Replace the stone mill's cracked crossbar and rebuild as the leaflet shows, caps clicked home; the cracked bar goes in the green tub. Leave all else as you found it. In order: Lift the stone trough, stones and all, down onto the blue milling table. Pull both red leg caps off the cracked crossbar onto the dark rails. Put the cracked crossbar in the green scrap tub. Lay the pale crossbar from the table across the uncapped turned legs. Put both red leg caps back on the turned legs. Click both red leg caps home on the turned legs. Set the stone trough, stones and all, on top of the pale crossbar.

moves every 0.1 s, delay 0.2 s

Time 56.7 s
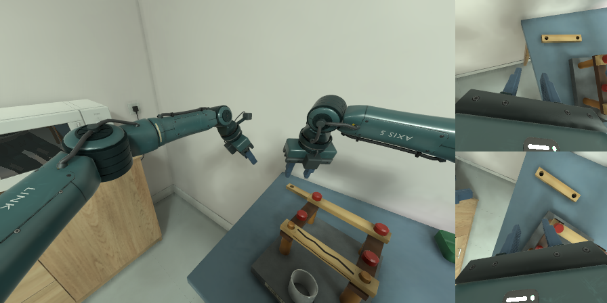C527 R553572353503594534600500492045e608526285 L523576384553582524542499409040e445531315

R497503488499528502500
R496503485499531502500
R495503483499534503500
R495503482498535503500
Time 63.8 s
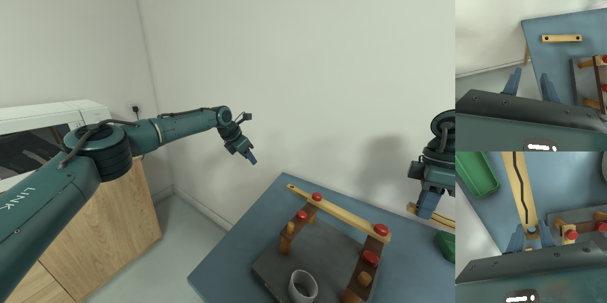C527 R624579322505599487429495430029e630535255 L523577384553582524542499409040e445532315

R557522498501494497500
R555525497501494497500e500505502
R550529495501494497500e500506503
R543531495501494497500e499507502
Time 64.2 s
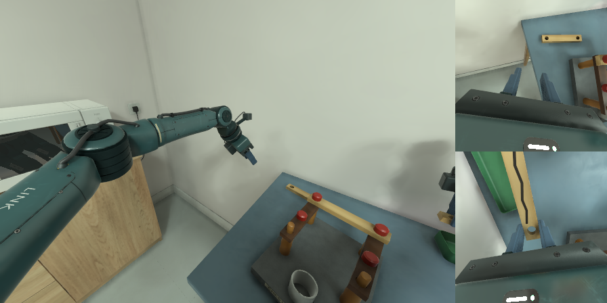C527 R648588321510599488435497424029e631538254 L523577384553582524542499409040e445532315

R529530496501496498500
R515524499501497498500
R505513500
R501504500
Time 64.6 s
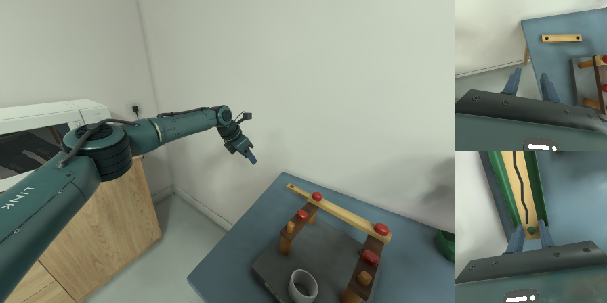C527 R667601318513599490442499419029e630541255 L523576384553582524542499409040e445531315

hold
hold
hold
hold
hold
